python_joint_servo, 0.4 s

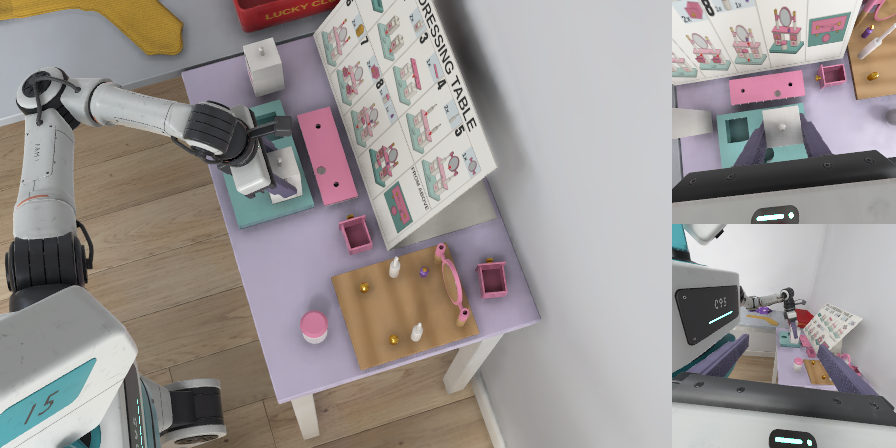R joints 23 30 11 131 -63 88 -25, 308 -92 1054, -4 99 -17, 100 4 -1, 128. L joints -10 70 25 131 -110 98 38, 379 411 852, 34 5 -94, 14 -99 0, 50. Torso joints 252. Base. Camera 379 -181 2350, 5 31 -95, 99 -16 0
right.servo_j([0.407, 0.522, 0.185, 2.290, -1.096, 1.527, -0.442])
right.gripper.move(0.128)
left.servo_j([-0.181, 1.223, 0.445, 2.290, -1.912, 1.708, 0.664])
left.gripper.move(0.050)
torso.move(0.252)
base.move(0.000, 0.000, 0.000)

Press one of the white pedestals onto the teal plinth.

left.servo_j([-0.189, 1.215, 0.443, 2.292, -1.923, 1.704, 0.661])
left.gripper.move(0.040)
